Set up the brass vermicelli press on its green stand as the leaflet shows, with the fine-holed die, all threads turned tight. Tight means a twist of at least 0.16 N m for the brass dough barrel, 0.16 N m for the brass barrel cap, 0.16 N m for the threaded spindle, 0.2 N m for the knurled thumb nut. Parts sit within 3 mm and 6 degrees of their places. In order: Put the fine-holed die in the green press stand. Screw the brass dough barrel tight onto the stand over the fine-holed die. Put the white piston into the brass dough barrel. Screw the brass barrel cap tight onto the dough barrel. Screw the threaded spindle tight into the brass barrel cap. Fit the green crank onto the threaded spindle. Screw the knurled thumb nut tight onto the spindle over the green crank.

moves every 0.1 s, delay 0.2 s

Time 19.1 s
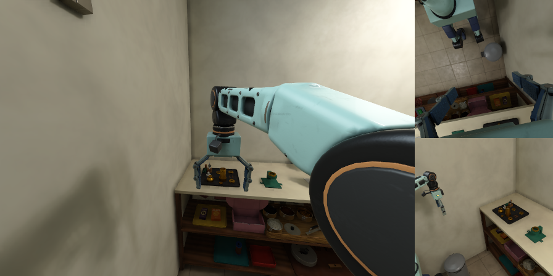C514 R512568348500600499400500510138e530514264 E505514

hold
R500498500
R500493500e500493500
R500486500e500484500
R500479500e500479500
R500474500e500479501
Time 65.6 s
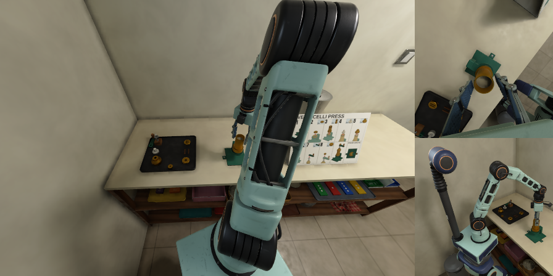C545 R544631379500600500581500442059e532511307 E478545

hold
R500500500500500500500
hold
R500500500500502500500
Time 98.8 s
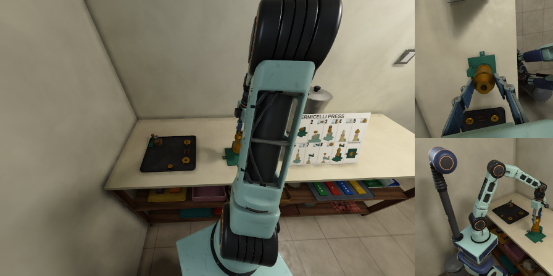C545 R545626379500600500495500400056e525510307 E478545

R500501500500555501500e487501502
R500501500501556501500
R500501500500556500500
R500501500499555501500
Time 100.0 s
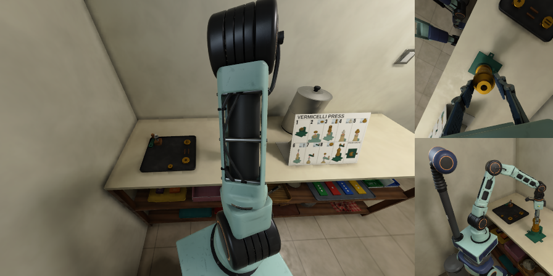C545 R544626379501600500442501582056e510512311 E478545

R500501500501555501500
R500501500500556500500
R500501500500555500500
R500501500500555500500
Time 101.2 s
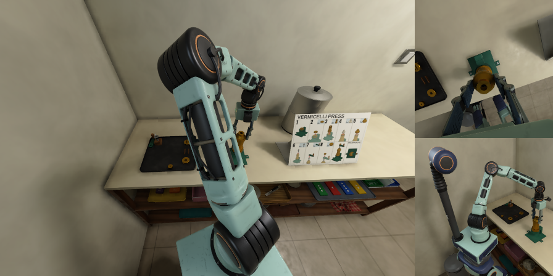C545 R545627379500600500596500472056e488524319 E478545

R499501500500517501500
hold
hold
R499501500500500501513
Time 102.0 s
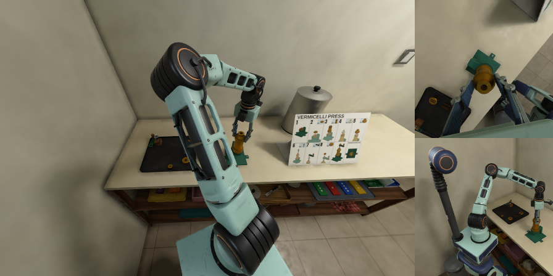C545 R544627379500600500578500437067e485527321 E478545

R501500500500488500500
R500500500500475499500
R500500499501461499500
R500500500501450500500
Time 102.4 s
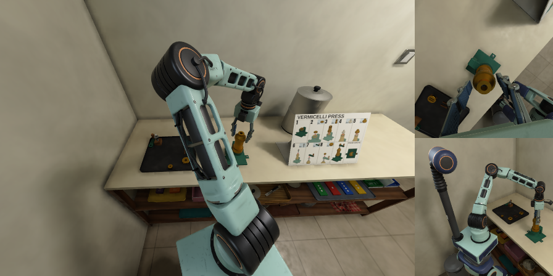C545 R545627379500600500585500447069e487526320 E478545

R501499500500444500500
R501499500500443499500
R500500500500444499500
R500500500500444499500
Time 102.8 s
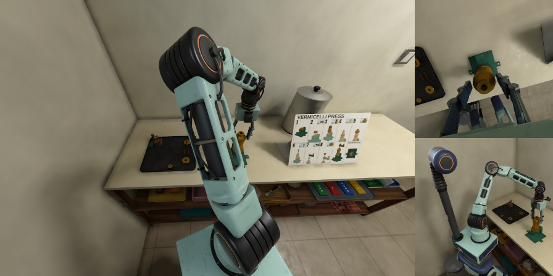C545 R545627379500600500596500530069e495519316 E478545

R500500500500444500500
R500500500500444500500
R500500500500443500500
R500499500501444499500
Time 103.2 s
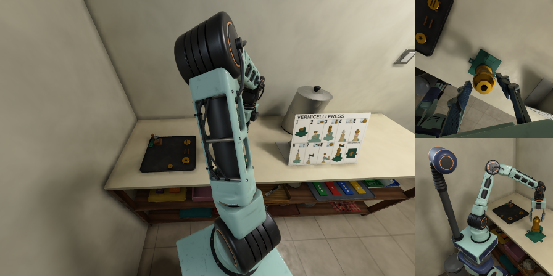C545 R544627379500600500541500591069e503515313 E478545

R500499500501444499500
R500500500500444500500
R500500500499443500500e511498498
R500500500500444499500
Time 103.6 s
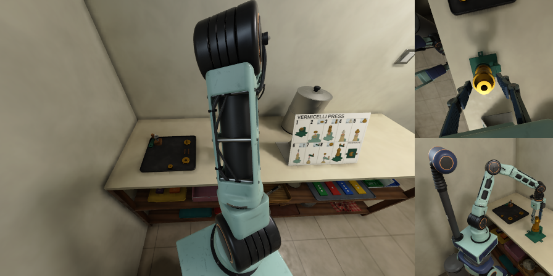C545 R544627379500600501469499595069e510512311 E478545

R500500500500444499500
R500500500500443499500
R500500500500443500500
R500500500500444500500
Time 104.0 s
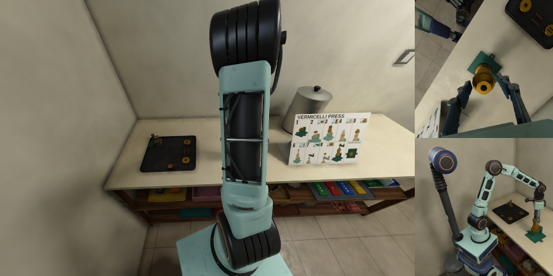C545 R544627379500600500405500530069e515511309 E478545

R501500500500444499500
R500500500500444499500
R500500500500444499500
R500500500500444500500
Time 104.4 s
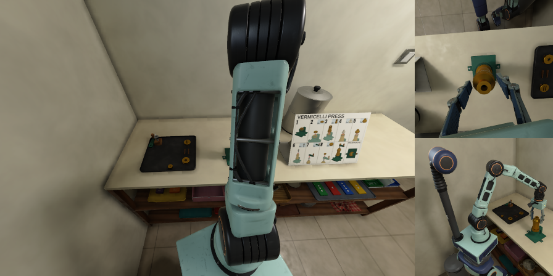C545 R545627379500600500409500458069e520510308 E478545

R500500500500443500500
R500500500500444499500
R500500500500443499500
R500500500500443499500
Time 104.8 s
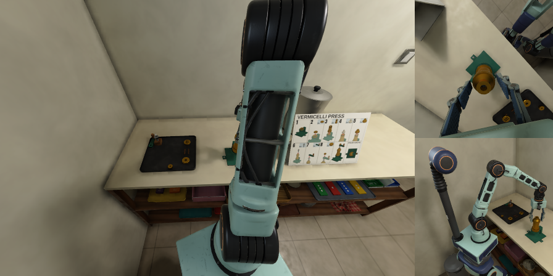C545 R545627379500600500471500404069e524510307 E478545

R500499500500444499500
R500500500500447499500
R500500500500455500500
R500500500500467500474
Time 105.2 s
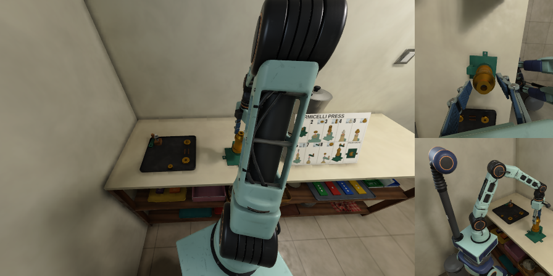C545 R544627379500600500552500415069e528510306 E478545

R500500500500482500500
hold
hold
hold
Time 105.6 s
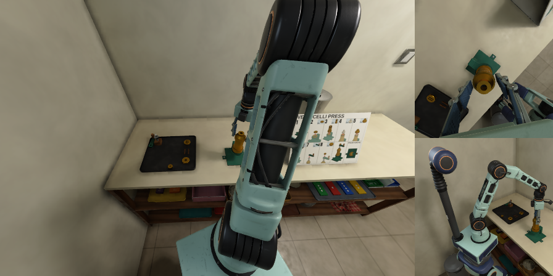C545 R544627379500600500582500443056e530510306 E478545

R500500500500500500500
R500500500500502500500
R500500500500513500500
R500500500500526500500
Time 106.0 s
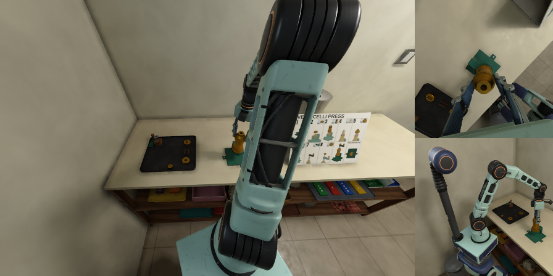C545 R544627379500600500581500442055e530510305 E478545

R500500500500540501500
R500500500500551501500
R500500500500556501500e487500503
R500501500500558500500
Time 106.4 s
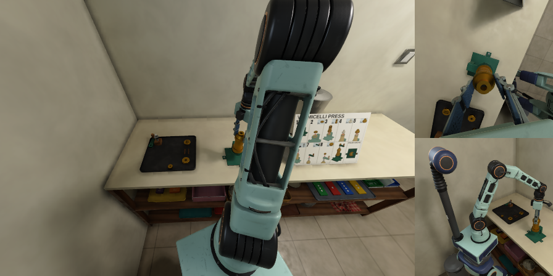C545 R544627379500600500528500404055e528510306 E478545

R500501500500558500500
R500501500500558501500
R500501500501558501500
R500501500500558500500
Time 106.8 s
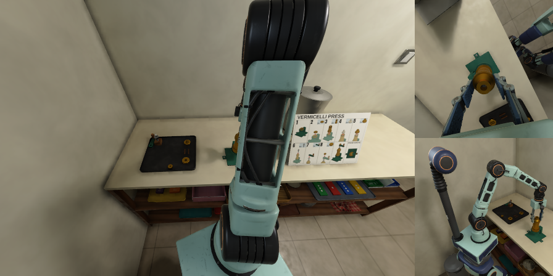C545 R545627379500600500455500411055e523510307 E478545

R500501500500557500500
R500501500500557501500
R500501500500557501500
R500501500500557501500
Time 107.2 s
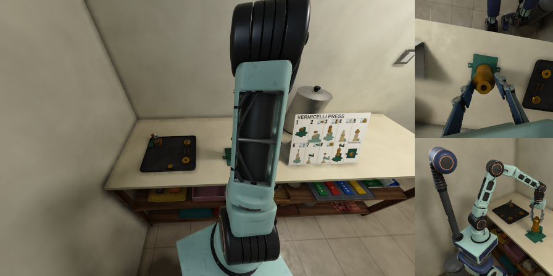C545 R545627379500600501403500476055e518510308 E478545

R500501500500558501500
R500501500500558501500
R500501500500558501500
R500501500501558501500e485504505
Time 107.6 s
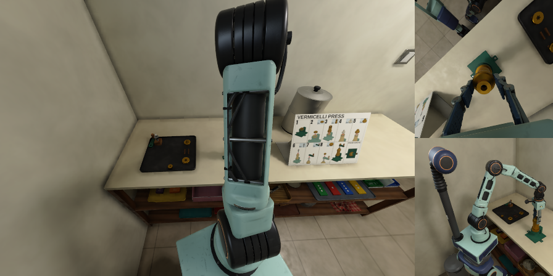C545 R545627379501600500418501558055e513512310 E478545

R500501500501558501500
R500501500501557501500
R500501500501558501500
R500501500500558501500
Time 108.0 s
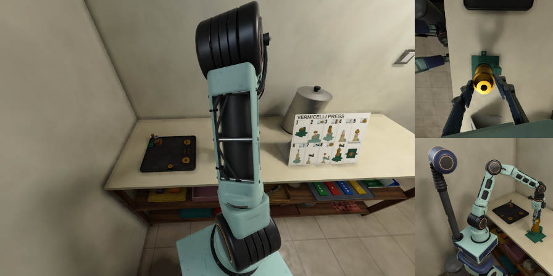C545 R545627379500600500491500600055e507514312 E478545

R500501500500557501500
R499501500500556500500e480510506
R499501500500557500500
R499501500500556501500
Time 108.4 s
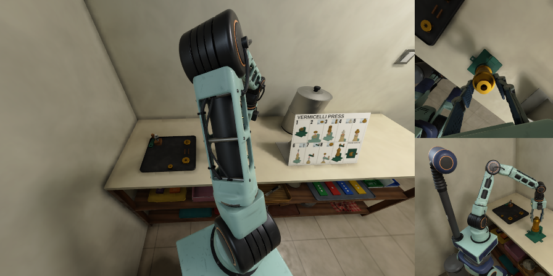C545 R544627379500600500569500572055e500517314 E478545

R500501500500548501500
R500501500500539501500
R500501500499533501500
R500501500499529501500
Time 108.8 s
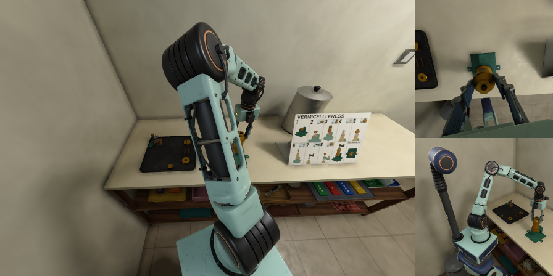C545 R545627379501600501600499509056e493521317 E478545

R499501500500524500500
R499501500500518500500
R499501499500510500500
R499501500500504500500
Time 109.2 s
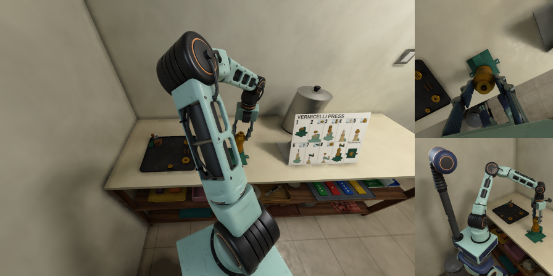C545 R545627379500600500597500474056e490523319 E478545

hold
hold
R500501500500501500513
hold
hold
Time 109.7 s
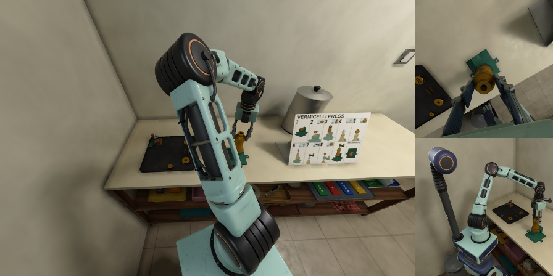C545 R545627379500600500596500472055e489523319 E478545

R500500500
hold
hold
R500496500
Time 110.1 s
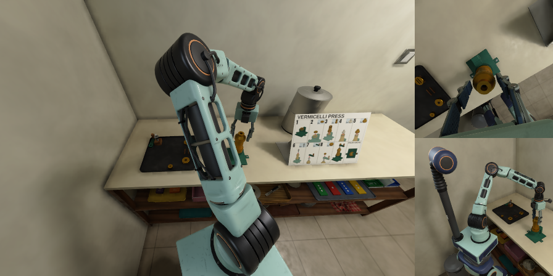C545 R544628379500600500596500471069e489524319 E478545

R500490500
R498479500500494500500
R494467501500485500500
R483460502499472500477
R467461505499459500500e502484477
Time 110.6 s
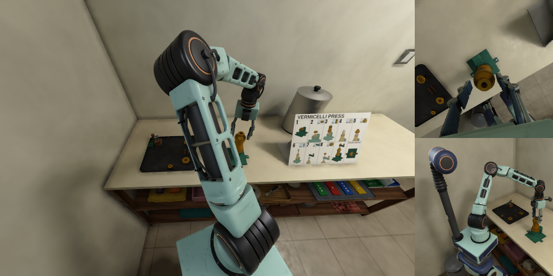C545 R544621379500600500597500477069e490520314 E478545

R453470509499450499500e499488479
R443484511498447499500
R439496512498447499500
R438506513499447499500
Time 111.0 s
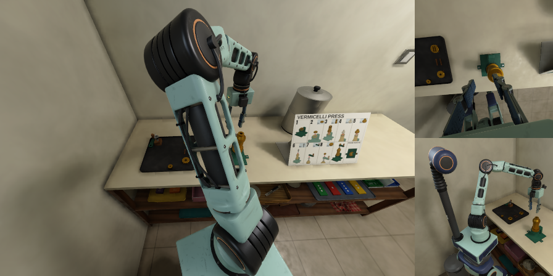C545 R525606383501600499587499549046e490514305 E478545

R439514513500447499500
R440519514500447500500
R440522514500446500500
R442524514500447499500
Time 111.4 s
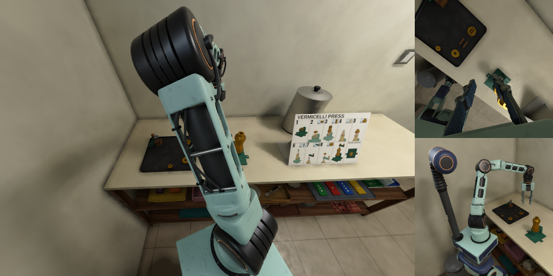C545 R502610389504600499535500594046e486516306 E478545

R443526513501447499500
R443528514501447500500
R444528514501447500500
R443528514501446500500
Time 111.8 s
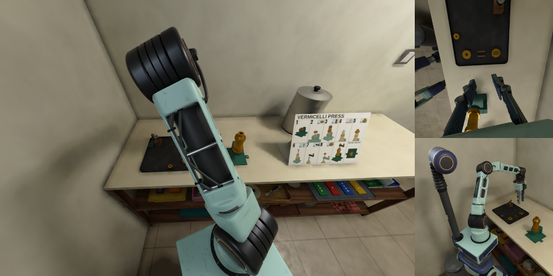C545 R473622396505600502448501585046e480523311 E478545

R443528515502446500500
R443526515502447500500
R442525515502446500500
R442522515502446500500e486534520
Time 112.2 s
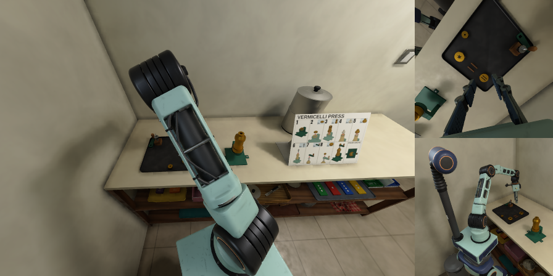C545 R448634402502600506402501521046e475533320 E478545

R446519515502447501500e488537521
R451515513502447501500
R463511510501454501500
R477508507501466501500
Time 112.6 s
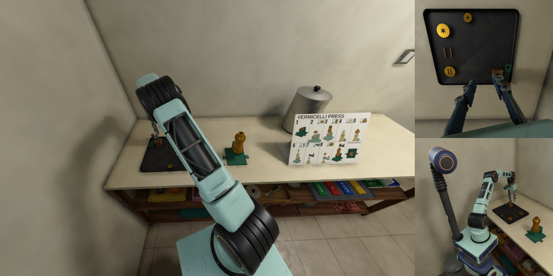C545 R428642408497600507412501453046e470549330 E478545

R489505504501480501500
R496502502501492501500
hold
hold
